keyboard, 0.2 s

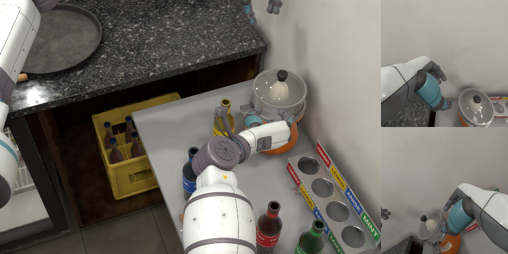R 198 959 820, 14 41 90, 99 -1 -14, 22, tips 21 28 153, 22 88 155, 9 54 93. L 197 871 1106, 24 92 -29, -79 1 -62, 58, tips 21 -19 153, 30 -97 155, 6 -97 155. Camera 1264, 0 78 63, 100 0 0

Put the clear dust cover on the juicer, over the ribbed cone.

esc
